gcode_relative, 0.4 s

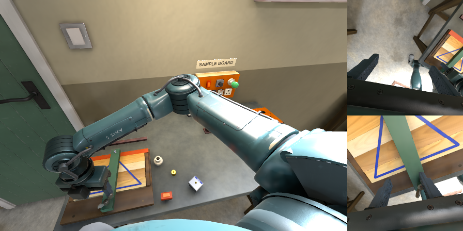R 369 84 60, 0 0 -100, -45 -89 0, 59. L 458 349 288, 0 0 -100, 0 -100 0, 110. Base. Head -28 39. Camera 104 -40 513, 68 -37 -63, -48 -88 0

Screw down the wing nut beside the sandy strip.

T1 G91 G1 X-30.0 Y5.3 Z0.4 A0.0 B-0.2 C-8.9 S59.8
